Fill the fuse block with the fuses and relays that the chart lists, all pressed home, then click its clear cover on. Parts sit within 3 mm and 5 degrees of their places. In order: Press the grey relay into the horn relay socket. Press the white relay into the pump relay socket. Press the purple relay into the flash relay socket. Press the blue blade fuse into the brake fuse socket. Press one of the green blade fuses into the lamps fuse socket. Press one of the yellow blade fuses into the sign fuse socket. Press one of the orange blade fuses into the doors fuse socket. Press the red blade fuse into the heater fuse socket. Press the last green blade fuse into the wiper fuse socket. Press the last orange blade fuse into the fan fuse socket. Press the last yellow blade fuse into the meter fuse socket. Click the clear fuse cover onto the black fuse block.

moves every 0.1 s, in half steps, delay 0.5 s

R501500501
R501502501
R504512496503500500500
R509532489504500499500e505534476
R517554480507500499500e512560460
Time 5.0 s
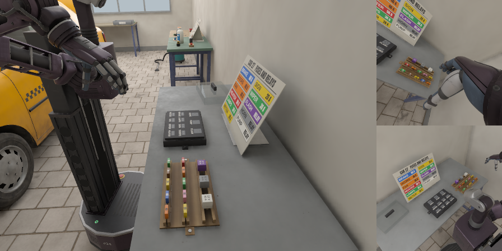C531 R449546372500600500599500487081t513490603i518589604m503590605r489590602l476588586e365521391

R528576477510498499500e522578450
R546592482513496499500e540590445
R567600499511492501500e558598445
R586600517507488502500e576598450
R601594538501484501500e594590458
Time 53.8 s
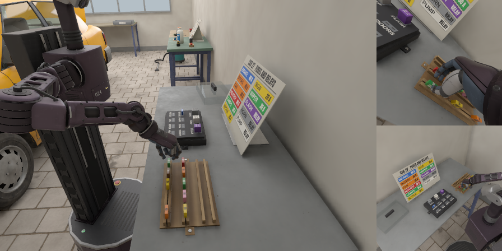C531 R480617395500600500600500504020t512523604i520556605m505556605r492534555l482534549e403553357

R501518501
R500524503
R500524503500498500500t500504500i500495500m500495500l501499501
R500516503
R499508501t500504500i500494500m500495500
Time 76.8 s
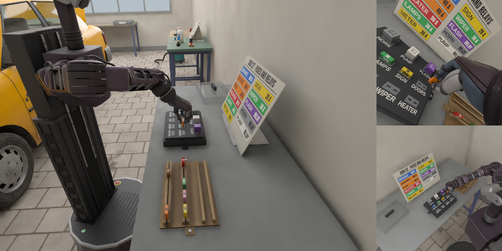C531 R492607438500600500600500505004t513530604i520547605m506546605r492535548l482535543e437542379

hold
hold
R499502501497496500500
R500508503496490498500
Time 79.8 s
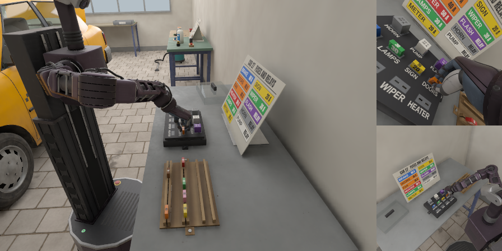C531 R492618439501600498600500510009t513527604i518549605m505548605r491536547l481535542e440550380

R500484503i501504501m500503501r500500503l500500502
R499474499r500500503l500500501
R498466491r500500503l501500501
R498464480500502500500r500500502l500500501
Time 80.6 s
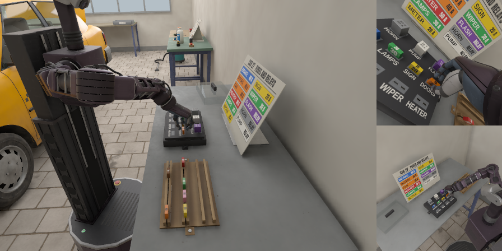C531 R492614439501600498600500509020t512523604i520556606m505555605r491535553l481534547e439546380

R499528404500502500500l500500501e444518456
R499534401500504500500l500500501e445522460
R499534404e448518466
R498526418500502500500
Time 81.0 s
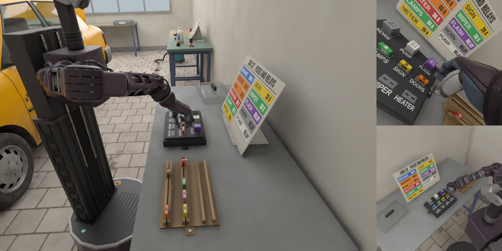C531 R492609430501600498600499508020t512523604i520556606m505556606r491534555l481533548e431545373

R498512432500502500500
R498502450500502500500
R499500469500502500500
R499500487500502500500
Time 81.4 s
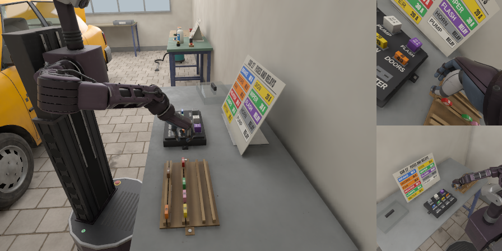C531 R492614413500600499600500507020t512523604i520556606m505556606r491534555l482533549e423548366

R500498494
hold
hold
hold
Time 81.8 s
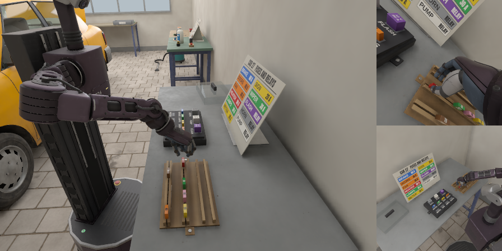C531 R492617398500600500600500505020t512523604i520556606m505556606r491534555l482533549e416550362

R499508501
R500518500
R501526499
R501524501t500504501i500494500m500494500l501499501
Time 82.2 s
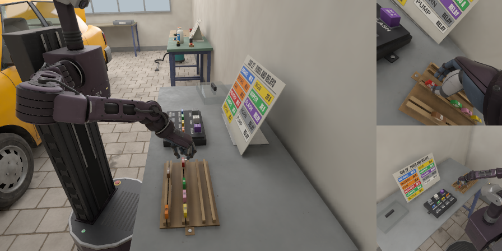C531 R493617395500600500600500505020t512523604i520556606m505556606r491534555l482533549e415550362

R500516503t500504501
Rt500505500i500493500m500494500
R499500501t500507499i500493499m500494499
R499500501t500507499i500493499m500494499
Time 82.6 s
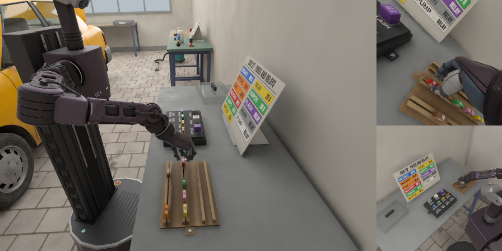C531 R493620395500600500600500505020t512523604i520556606m505556606r491534555l482533549e415551362

Rt500503500i500494500m500494500
Rt501504498i499498499m500499499
Rt501510497i498497498m500497498r500500498l500501498
Rt502516494i498495497m499495496l500500498
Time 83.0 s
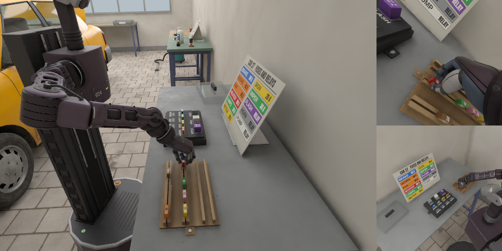C531 R493623395500600500600500505008t512528605i520548606m505549606r491534555l482532550e416553362

Rr500500498l501500498
R500492503i499492497m499494497r500500498l501500498
R498480504r500500498
R497462511t501513496m500493497r500500498l500500498
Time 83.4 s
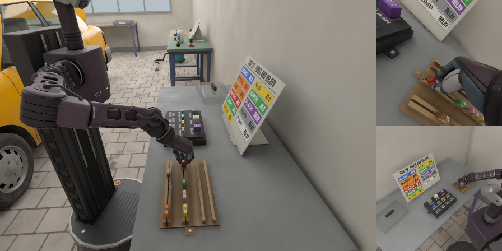C531 R493623395500600500600500505006t512528605i520546606m505547605r491534555l482533550e416553362

R493444525e493468501
R489436545r500500498l500500498
R484436566
R479448587
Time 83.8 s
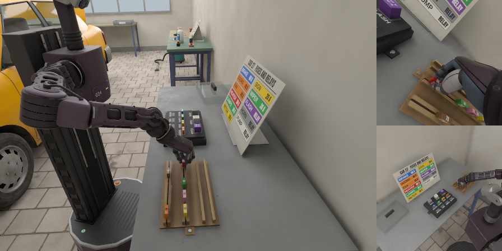C531 R493622395500600500600500505004t513530604i520547606m504547605r492534553l483533547e416553362

R475466606m500494497r500501498l500501498
R474484615e551476532
R472496615
R475500604
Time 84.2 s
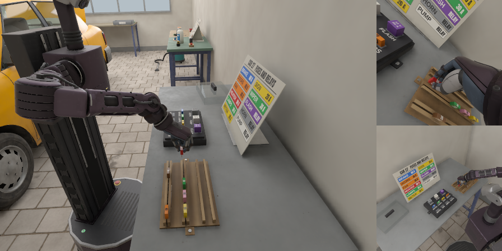C531 R491611401500600500600500504004t512530604i520546605m505547605r492534550l482533545e415547362

R477504585r500501499l500501500
R484512563
R490528539
R496536522
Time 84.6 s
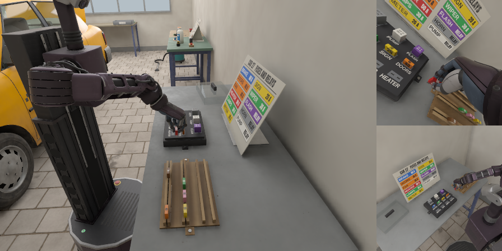C531 R486605422500600499600500504004t512530605i520546605m505547605r492535548l482534543e422543367

R497534511e514518506
R498522504e507508505
R499512501
hold
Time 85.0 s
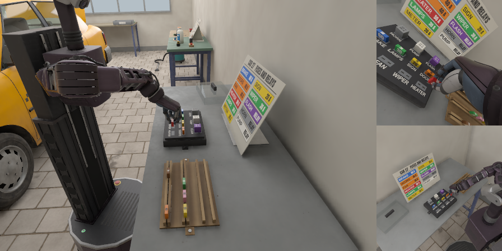C531 R481608438500600499600500504004t512530605i520546605m505547605r492536548l482535543e434543376

hold
hold
R500504503
R499508501
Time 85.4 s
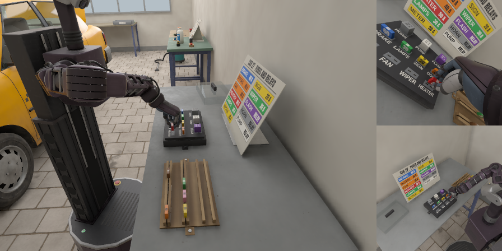C531 R481613439500600500600500505004t512530605i520546605m505547605r492536548l482535543e436545377

R499514501
R499516501
hold
R499506501500500500500
hold
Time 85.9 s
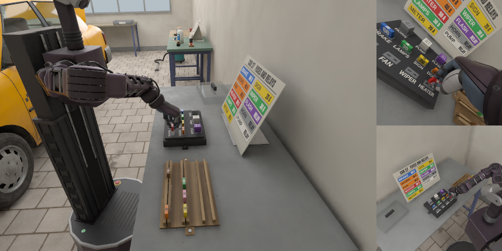C531 R481613439500600500600500505004t512530605i520546605m505547605r492536548l482535543e436545377

hold
Rt503519493i497491496m499492497
Rt505532483i496484492m499486492
R499508501t508543470i494477487m498479487
